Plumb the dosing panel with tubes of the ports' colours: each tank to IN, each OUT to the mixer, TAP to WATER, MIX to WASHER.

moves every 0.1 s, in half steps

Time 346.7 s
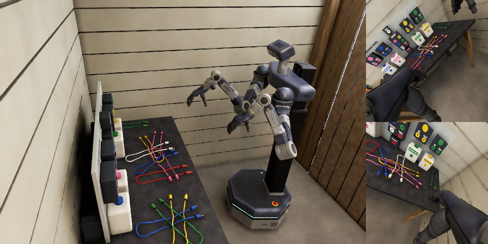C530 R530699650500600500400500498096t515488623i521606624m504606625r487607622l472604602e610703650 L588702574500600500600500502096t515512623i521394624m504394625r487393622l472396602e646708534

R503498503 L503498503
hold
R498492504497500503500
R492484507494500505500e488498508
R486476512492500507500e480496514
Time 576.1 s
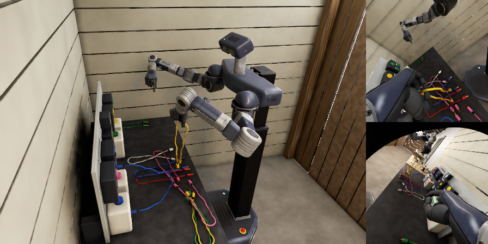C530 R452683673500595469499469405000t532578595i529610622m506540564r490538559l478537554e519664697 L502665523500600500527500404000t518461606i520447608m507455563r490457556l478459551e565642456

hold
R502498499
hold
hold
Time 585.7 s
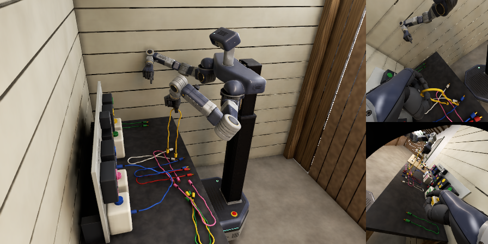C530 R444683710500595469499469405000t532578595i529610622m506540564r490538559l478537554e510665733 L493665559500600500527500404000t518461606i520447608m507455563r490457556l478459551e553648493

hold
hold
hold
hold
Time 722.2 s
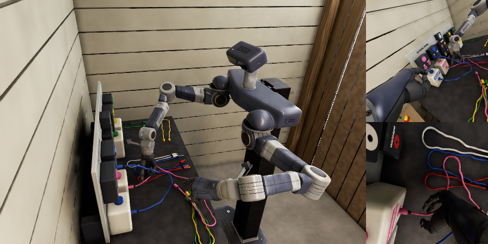C530 R453732500489558420512581557020t515529624i524564625m506565626r490540566l478540560e482650591 L516670411480594528588530462000t532422594i529390621m505460564r490462558l478462554e614654415

R513458510503490500500e502476509 L503498503
R512452508506482500500e503472503
R511452507508472501500m499497498
R508452506510468502500
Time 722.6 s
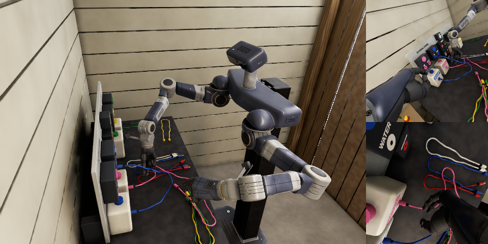C530 R456722501502563422501578563020t515529624i524564625m506563625r490540566l478540560e482644592 L516670411480594528588530462000t532422594i529390621m505460564r490462558l478462554e614654415

R508456506511466504500m500499499
R505460503511464504500m500501500
R504462502510466505500t500499500
R507464502511466507500
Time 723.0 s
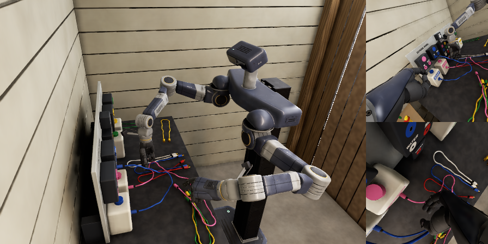C530 R457714502518568429484573567020t515529624i524564625m506564625r490540566l478540560e483640589 L516670411480594528588530462000t532422594i529390621m505460564r490462558l478462554e614654415

R505464503511466507500m500501500
R507468502509466508500e504478480
R507470502509466508500e504478480
R505472503509464508500e504484483
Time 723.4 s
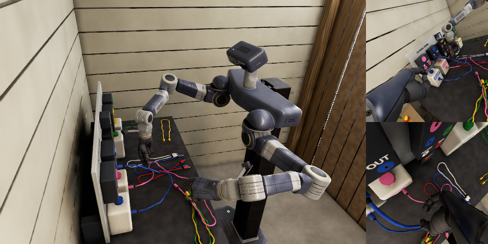C530 R459707503532576443460565565021t515529624i524564625m506565625r490540566l478540560e484635586 L516670411480594528588530462000t532422594i529390621m505460564r490462558l478462554e614654415

R506472500508464509500i500501500e504484483
R507476502506466510500e504486486
R507476502506466510500e504486489
R507480502505466509500e504488489
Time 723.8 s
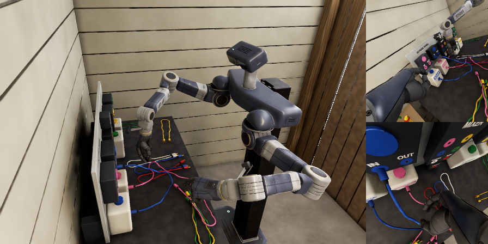C530 R461702503540581457440558554022t515529624i524565625m506565625r490540566l478540560e485632583 L516670411480594528588530462000t532422594i529390621m505460564r490462558l478462554e614654415

R507482502506466510500m500501500
R507484505505466512500
R508484503503466510500
R507488505502466511500
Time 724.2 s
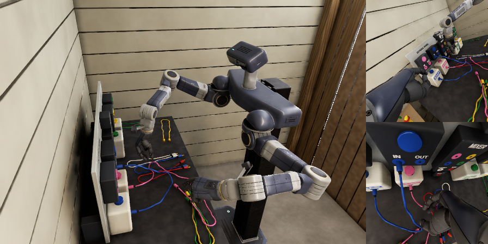C530 R462699504543586471423551538022t515529624i524565625m506566625r490540566l478540560e486629583 L516670411480594528588530462000t532422594i529390621m505460564r490462558l478462554e614654415

R510490505502466511500t500499500
R510492505502466511500e504488505
R512494505500466513500
R512496508500466513500
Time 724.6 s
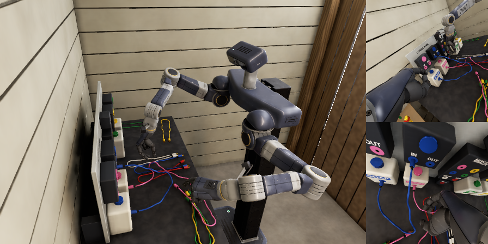C530 R464698505540590483411543516023t515528624i524565625m506566625r490540566l478540560e486627585 L516670411480594528588530462000t532422594i529390621m505460564r490462558l478462554e614654415

R512498508499466511500i500501500
R512502508499466511500
R515504508498466513500e501496520
R516506510496466511500e502496524
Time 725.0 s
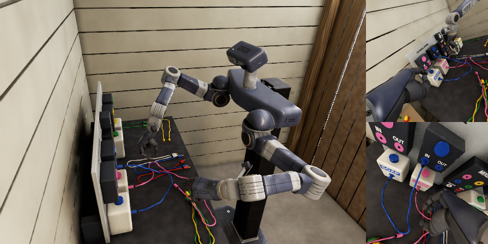C530 R466698506535593493406534492023t515528624i524566625m506566625r490540566l478540560e487626589 L516670411480594528588530462000t532422594i529390621m505460564r490462558l478462554e614654415

R518508511496464511500m500501500e502500527
R519512513495466512500e502502527
R520514512493466511500
R522516513493466511500
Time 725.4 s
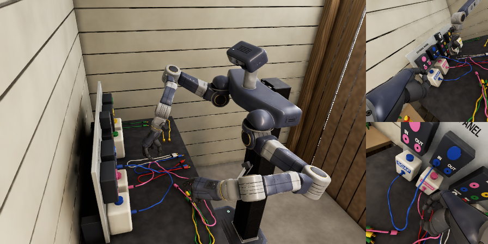C530 R470701509528596498410526466024t515528624i524566625m506567625r490540566l478540560e487626595 L516670411480594528588530462000t532422594i529390621m505460564r490462558l478462554e614654415

R523518515492466509500
R526520515492466509500
R527524516492466509500
R531526518492466509500e503518534
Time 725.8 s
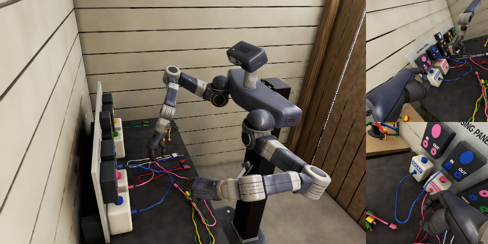C530 R474706511522598499419518445024t515528624i524566625m506567625r490540566l478540560e487630603 L516670411480594528588530462000t532422594i529390621m505460564r490462558l478462554e614654415

R531528518491466508500e504520536
R534532518490466506500e504528536
R537536518490466506500e506528537
R540538519490466506500
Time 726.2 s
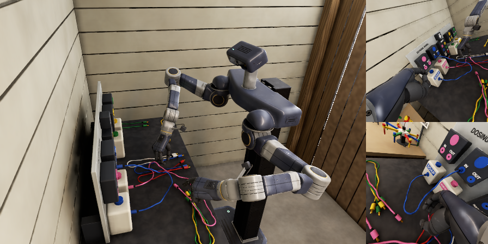C530 R482714515516599496438508422024t515528624i524566625m506567625r490540566l478540560e489635611 L516670411480594528588530462000t532422594i529390621m505460564r490462558l478462554e614654415

R542540522490466506500
R547542521488466505500
R549548521490468503500
R552552521491472502500
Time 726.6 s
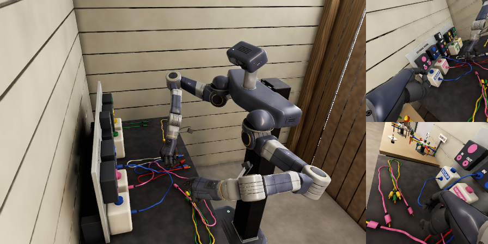C530 R492724519514599493459499409024t515528624i524566625m506567625r490540566l478540560e490644619 L516670411480594528588530462000t532422594i529390621m505460564r490462558l478462554e614654415

R555552521491476502500
R552546518493484501500
R547538515497492500500
R539534514500496500500
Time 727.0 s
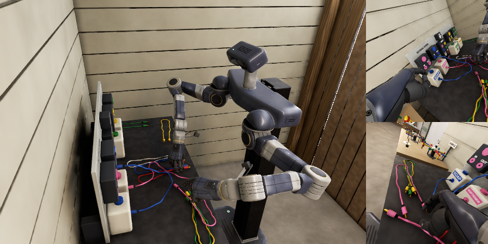C530 R503734522515598490469495405024t515528624i524566625m506567625r490540566l478540560e493655624 L516670411480594528588530462000t532422594i529390621m505460564r490462558l478462554e614654415

R533528511
R523520509
R515512505
R508506503
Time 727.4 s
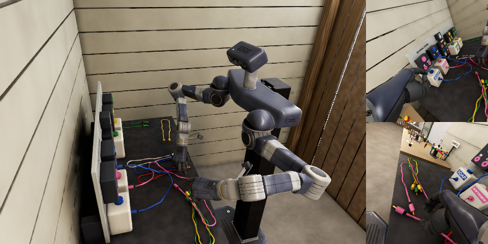C530 R507738523515598490469495405024t515528624i524566625m506567625r490540566l478540560e495663627 L516670411480594528588530462000t532422594i529390621m505460564r490462558l478462554e614654415

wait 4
R500500503
hold
hold
R501500502
hold
hold
R510504499t500502500
